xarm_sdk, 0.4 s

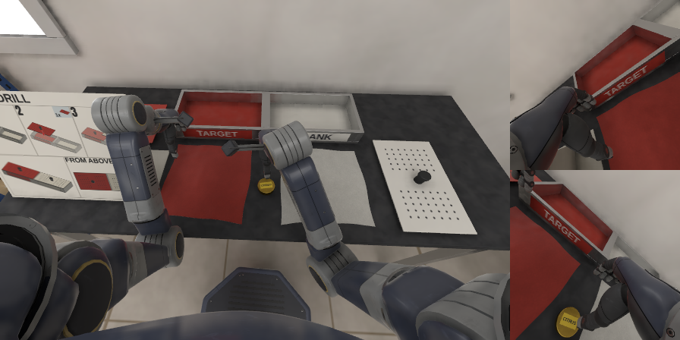R 448 7 87, 2 2 -100, 99 14 2, 86, tips 15 -3 124, 21 97 126, 4 97 125, -12 98 122, -27 97 106. L 485 266 101, 1 0 -100, -100 -8 -1, 85, tips 15 3 124, 21 -97 126, 4 -98 125, -12 -98 122, -27 -97 106. Base. Head 5 57. Camera 103 7 573, 53 5 -84, 9 -100 0
right.set_servo_cartesian([448.3, 6.5, 87.3, 179.0, -0.8, 98.3])
right.set_gripper_position(757)
right.move_thumb(15.3, -3.3, 124.4)
right.move_index(21.0, 97.0, 125.6)
right.move_middle(4.1, 97.4, 125.2)
right.move_ring(-12.4, 97.8, 121.7)
right.move_little(-27.4, 96.9, 106.1)
left.set_servo_cartesian([484.7, 266.1, 101.2, -179.3, -0.1, -85.5])
left.set_gripper_position(756)
left.move_thumb(15.4, 3.1, 124.4)
left.move_index(21.0, -96.9, 125.6)
left.move_middle(4.1, -97.6, 125.2)
left.move_ring(-12.4, -97.8, 121.6)
left.move_little(-27.5, -96.9, 106.1)
base.move(0.0, 0.0, 0.0)
head.move(5.0, 57.4)

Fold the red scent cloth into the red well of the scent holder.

right.set_servo_cartesian([424.2, 79.5, 71.3, 178.7, -1.5, 101.3])
right.set_gripper_position(756)
right.move_thumb(15.2, -3.6, 124.3)
right.move_middle(4.0, 97.8, 125.3)
right.move_ring(-12.5, 97.4, 121.7)
right.move_little(-28.2, 98.0, 105.6)
left.set_servo_cartesian([432.0, 272.6, 72.2, -179.3, -0.5, -84.4])
left.set_gripper_position(753)
left.move_thumb(15.3, 3.3, 124.4)
left.move_index(21.0, -97.0, 125.6)
left.move_ring(-12.5, -97.6, 121.6)
left.move_little(-28.2, -98.0, 105.6)
base.move(0.0, -0.1, 0.0)
